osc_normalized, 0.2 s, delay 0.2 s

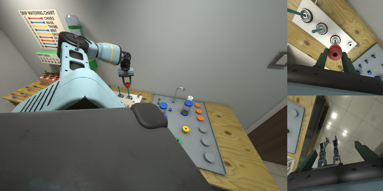R 325 -168 348, 0 0 -100, 0 -100 0, 110. L 265 738 193, 0 0 -100, 98 -20 0, 39. Base. Head 66 39. Camera 115 78 608, 32 71 -63, 91 -41 0

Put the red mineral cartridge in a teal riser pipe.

[0.000, 0.000, 0.000, 0.000, 0.000, 0.000, -1.00, 0.001, 0.000, -0.035, 0.000, 0.000, 0.000, 0.39, 0.000, 0.000, 0.000, 0.000, 0.000]
